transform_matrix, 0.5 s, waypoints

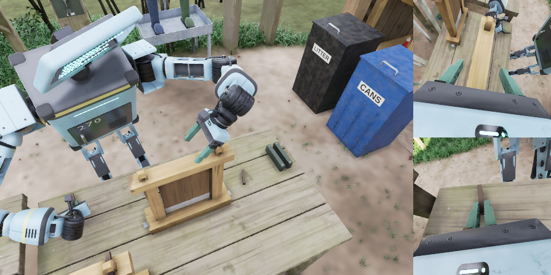R 230 -261 35, -82 4 -58, 4 100 0, 11. L 531 179 425, -15 -66 -73, -97 22 0, 82. Base. Camera 952 -56 1071, -52 35 -78, 58 82 -1
right matrix: -0.576 0.043 -0.816 0.230 0.025 0.999 0.035 -0.261 0.817 0.000 -0.577 0.035; gripper: 0.011
left matrix: -0.162 -0.975 -0.152 0.531 -0.714 0.222 -0.664 0.179 0.681 0.000 -0.732 0.425; gripper: 0.082
base: 0.000 0.000 0.000

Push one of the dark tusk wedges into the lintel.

right matrix: -0.571 0.054 -0.819 0.230 0.026 0.999 0.048 -0.262 0.820 0.006 -0.572 0.065; gripper: 0.001
left matrix: -0.163 -0.976 -0.148 0.531 -0.710 0.220 -0.669 0.179 0.685 -0.004 -0.728 0.425
